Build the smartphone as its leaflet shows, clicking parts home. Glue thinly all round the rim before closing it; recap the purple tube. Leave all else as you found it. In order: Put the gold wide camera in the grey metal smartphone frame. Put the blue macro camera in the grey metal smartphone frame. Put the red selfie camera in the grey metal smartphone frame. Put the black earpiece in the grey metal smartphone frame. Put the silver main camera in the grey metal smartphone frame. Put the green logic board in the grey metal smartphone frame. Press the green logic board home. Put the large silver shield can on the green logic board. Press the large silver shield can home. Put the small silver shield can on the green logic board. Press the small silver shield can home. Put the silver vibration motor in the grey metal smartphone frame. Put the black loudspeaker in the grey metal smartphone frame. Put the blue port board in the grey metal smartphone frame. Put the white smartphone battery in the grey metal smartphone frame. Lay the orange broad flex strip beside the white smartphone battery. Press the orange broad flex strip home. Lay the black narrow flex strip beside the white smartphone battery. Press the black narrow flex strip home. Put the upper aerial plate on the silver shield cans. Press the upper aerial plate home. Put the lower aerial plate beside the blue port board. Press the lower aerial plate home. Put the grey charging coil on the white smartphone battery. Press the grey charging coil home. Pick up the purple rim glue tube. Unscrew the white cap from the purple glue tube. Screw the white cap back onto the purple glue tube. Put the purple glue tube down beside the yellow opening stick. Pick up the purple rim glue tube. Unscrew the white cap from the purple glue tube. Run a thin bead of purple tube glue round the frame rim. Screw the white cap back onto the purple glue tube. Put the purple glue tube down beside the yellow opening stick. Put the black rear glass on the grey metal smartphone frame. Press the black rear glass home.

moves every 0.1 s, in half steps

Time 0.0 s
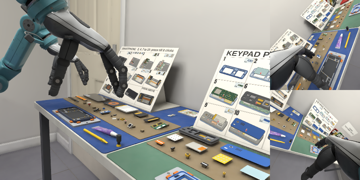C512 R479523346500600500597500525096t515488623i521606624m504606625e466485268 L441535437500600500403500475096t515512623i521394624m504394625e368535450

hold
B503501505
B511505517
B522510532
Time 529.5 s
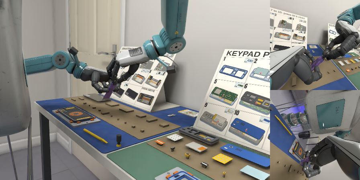C512 R486529427458577548412478459003t515537624i524553625m506556626e513452364 L481542432551560438422501437007t518469606i518438608m506455563e365525448

Rt502517494
Rm500490495
Rt500514495i499497499m500489495
hold
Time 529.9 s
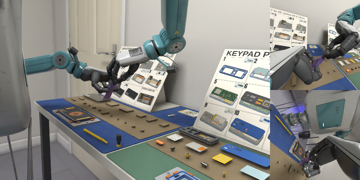C512 R486529427458577548412478459000t517539624i523551624m506557626e513452364 L481542432551560438422501437007t518469606i518438608m506455563e365525448

hold
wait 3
R500502500496508504500t499516494m499488494
R500502500491516509500t499517493i499496498m499487493
R500500498489520513500e514512480
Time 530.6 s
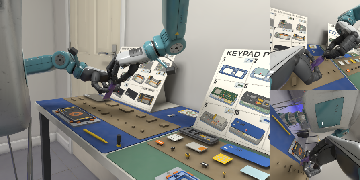C512 R486529427459577548410474464000t516539624i523551624m506557626e514453363 L481542432551560438422501437007t518469606i518438608m506455563e365525448

R500500500489520513500t499517493
R500502500489520513500e514516478
R500500500489520513500
R500500500489520511500e515514474
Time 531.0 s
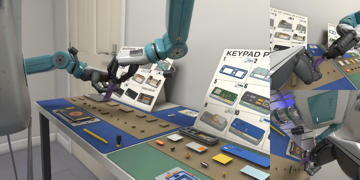C512 R486529427458577548409463480000t516539624i523550624m507557626e517455359 L481542432551560438422501437007t518469606i518438608m506455563e365525448

R500500500489520511500
R500500500491520513500t498517493i499498499m499486493
R500500500491520513500
R500502498489518513500
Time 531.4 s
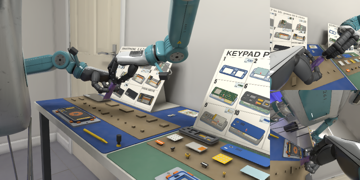C512 R486529427459577549411455496000t516539624i523551624m507557626e519457354 L481542432551560438422501437007t518469606i518438608m506455563e365525448

R500502498489520513500
R500500500489520513500
R500500500489520511500
R500500500489520511500
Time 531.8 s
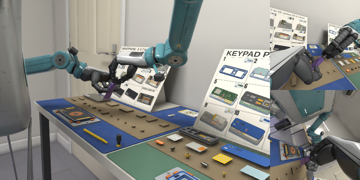C512 R486529427458577548416447512000t516539624i523551624m507557626e521458351 L481542432551560438422501437007t518469606i518438608m506455563e365525448

R500500500489518511500
R500500500489518513500
R500502500489520513500
R500502498489520513500
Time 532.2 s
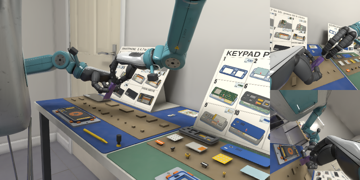C512 R486529427458577548424441528000t516539624i523551624m508557626e523459348 L481542432551560438422501437007t518469606i518438608m506455563e365525448

R500500498491520511500t498517493i500499500m498484492
R498500500491520511500
R498500500489520513500
R498500500489520513500t498518493m496483491
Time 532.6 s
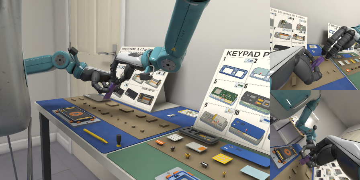C512 R486529427459577549434438543000t515539624i524550624m509558626e524460343 L481542432551560438422501437007t518469606i518438608m506455563e365525448

R500502498489520513500t499517493i499500500
R500502500489518511500
R500500500489518511500m501485492
R500500500489520513500
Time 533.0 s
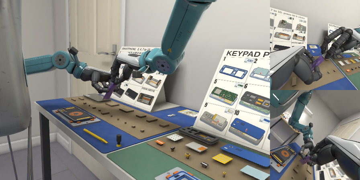C512 R485529426459577548447437556000t516540623i523552625m504556625e525461339 L481542432551560438422501437007t518469606i518438608m506455563e365525448

R500500500491520513500t497515494i499497499 Lt500488495i503515492
R498500498495512507500t496517493i499495498
Rt497519491i499494497m498483491
R502502502498500500500t497522490m498481490
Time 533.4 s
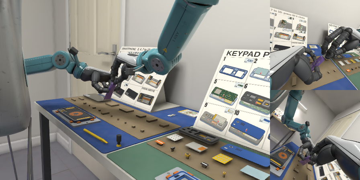C512 R485529426459577549456436563000t516540623i523550624m506558626e526462336 L481542432551560438422501437007t518469607i524439609m506455563e366525448

R502502502t498523489m498479488
Rt498521490m501481489
Rt503512494i498494497m501494497
Rt503513493i497493497
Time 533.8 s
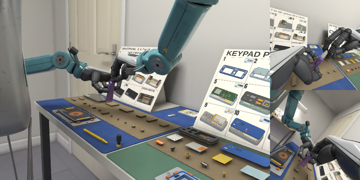C512 R485529426459577548456437564000t516549620i524550623m506549622e526462336 L481542432551560438422501437007t517469607i524439608m506455563e366525448

R504500504498504502500t503515492i497491496m500493496 Lt502488494
R513502507495512507500
R513502507495510507500m499492496
R506502503
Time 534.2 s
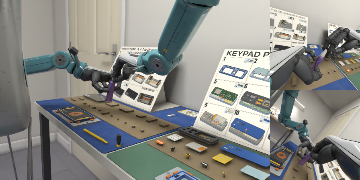C512 R487530427458577548461437567000t516549620i524551624m506550623e526463336 L481542432551560438422501437007t519469606i524439609m506455563e366525448

R502502502500502500500
Rt502511495i497493497m501494497
Rt501503498i499497499m501498499 Lt504488495i497515491
R502500498t500495501i500501501m501502501 L500500500500500500500
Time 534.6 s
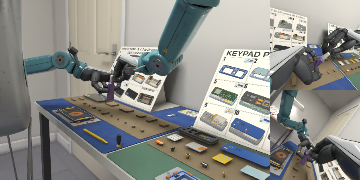C512 R487530427459577549462437568000t515549620i524551624m506549623e526463336 L481542432551560438422501437006t517468606i526440608m506455563e365525448

R509498491t499491502i501503501m500503502
R516492484i501502501m500503502 Lt505488494i492514491
R516484482m500503502
R514478482t498492503i500499501m500501502
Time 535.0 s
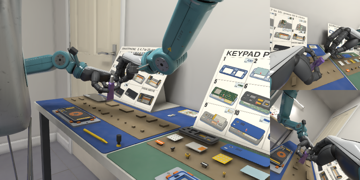C512 R490528425459577549462437568000t515542622i525554625m506552625e527461333 L481542432551560438422501437007t519469607i523439608m506455563e365525448

R512476485t499496502i500498501
R513478487m500499500 Lt503487493i499514492
R507488491t500501501m500499500
Rt500502500i499498499
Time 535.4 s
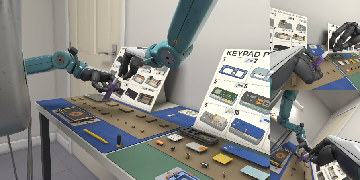C512 R492524422459577549462437568000t514538624i525552626m506552626e527457330 L481542432551560438422501437007t522469607i519439608m506455563e365525448

Rt500503500
Rt501504500i499499499m501499499 Lt500487494i502513493
Rt501500501i499502500m501503500
R498498500502496498500t501493500i500509500m501509499 L502498498507498509500
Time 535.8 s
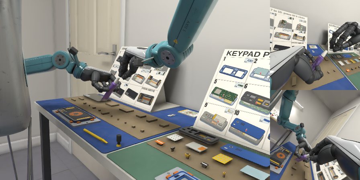C512 R492524422459577549462437568000t515541624i524551625m506552626e527457330 L481542432551560438422501437007t523469607i519439608m506455563e365525448

R498496500503490494500t500489500i501512501m500512500 L502496496518496520500
R498492498507484489500t500490500i500512500m500510500 L504492496525496526500
R498492498510478485500i500507500 L504494496525496528500
R496492498512474483500 L502494498518496520500t499487494
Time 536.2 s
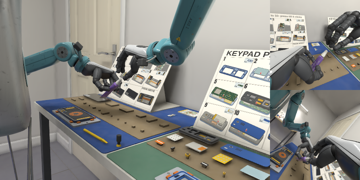C512 R492523421459578548450437560018t515530624i524564625m507564625e527455332 L481542432541576449424498435007t523469607i519439608m506455563e373527447

R496490498512474481500
R496490498514472480500 L500500500
R496492498514472480500
R498496498512472481500
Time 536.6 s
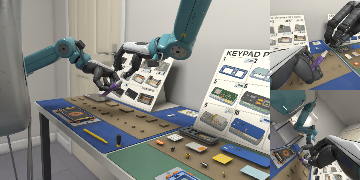C512 R491521421460578548432440542020t515529624i524564625m507564625e526452337 L481542432539579452425497434007t522469607i519439608m506455563e375527447

R500498500512472481500
R498500502514472482500 Lt499488494
R498500502514472482500
R498500500514472482500
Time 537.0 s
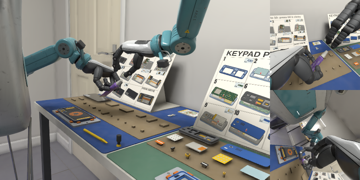C512 R491521421461579548418447521020t515529624i524564625m507564625e524451342 L481541432539579452425497434007t522469606i519439608m506455563e375527447

R498500500512472483500
R498502502512470483500e487492533
R500502502514470482500
R500502502514472482500
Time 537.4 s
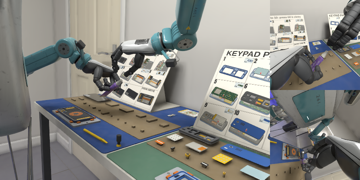C512 R490521421461579548410457497020t515529624i524564625m507564625e522450348 L481541432539579452425497434007t521469606i519439608m506455563e375527447

R498502502514472482500 Lt498488494
R498502502512472485500
R498502502510476485500
R500502502509480487500
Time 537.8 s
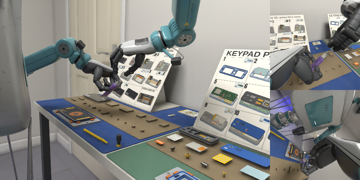C512 R490521422461579547408469476020t515529624i524564625m507564625e519447354 L481542432539579452425497434007t519469606i519439608m506455563e375527447

R500500502507486491500
R500500500504492496500
hold
hold
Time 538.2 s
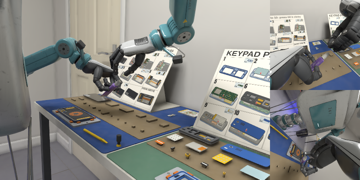C512 R490521422461579547409474468020t515529624i524564625m507564625e517446357 L481541432539579452425497434006t519468606i519440608m506455563e375527447

hold
hold
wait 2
R494506503506494495500 L498500502493502493500
R488508505507488493500 L498502502486504485500
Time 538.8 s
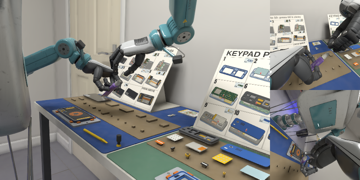C512 R490522422461579548409475467020t515529624i524564625m507564625e517445357 L482541432540577451425497434006t519468606i519439608m506455563e374527447

R490506505505490493500 L496504502482504480500
R496502502 L498502502480502480500
L498504502482502482500
L498502502486502483500
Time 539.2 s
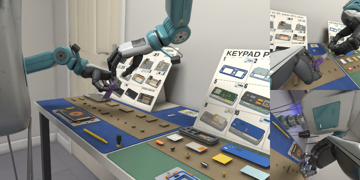C512 R489523423461578548410478462020t515529624i524564625m507564625e515445359 L481541432548564441423499436006t519468606i519439608m506455563e367526447

hold
hold
L500500500498500500500
hold
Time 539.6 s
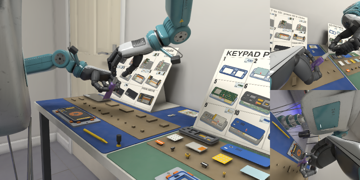C512 R489523423461579548410478462020t515529624i524564625m507564625e515445359 L481541432551560438422500437006t519468606i519439608m506455563e366525447

L500500500
hold
hold
R495510507502500502500
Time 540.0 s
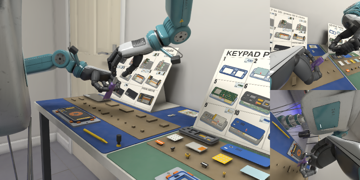C512 R489523423461579548410478462020t515529624i524564625m507564625e515445359 L481542432551560438423500437006t519468606i519439608m506455563e366525447

R489520513504500502500
R486526516
R488526515502500500500
R487524513
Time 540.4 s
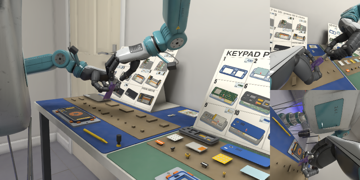C512 R486527426460577550410478462020t515529624i524564625m507564625e515449361 L481541432551560438423500437007t519468606i519439608m506455563e366525447

R489522513
R493514509
hold
hold
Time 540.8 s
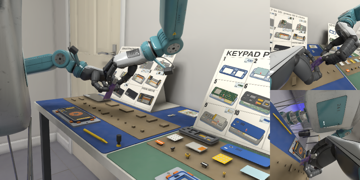C512 R484530427460577550410478462020t515529624i524564625m507564625e514452363 L481541432551560438423500437007t519468606i519438608m506455563e366525447

Lt500489495i502515491
hold
hold
Rt500506500i500495500m500495500
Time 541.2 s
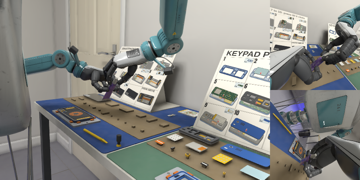C512 R484530427460577550410479462020t515529624i524564625m507564625e514452363 L481541432551560438423500437007t519469606i518439608m506455563e366525447

R502498500
Ri500494500m500494500
Rt500505500i500494500m500494500
Rt500504500i500494500m500494500
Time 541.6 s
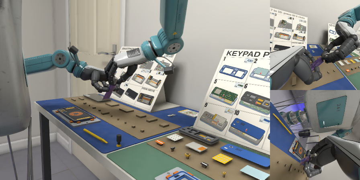C512 R485530427460577550410479462008t515535624i524558626m507558626e514452363 L481542432551560438423500437007t519469606i518439608m506455563e366525447

Rt500505500i500494500m500494500
Rt500504499i499498499m500498499
Rt501509496i498496498m499496497
Rt501513495i498496497m499495496
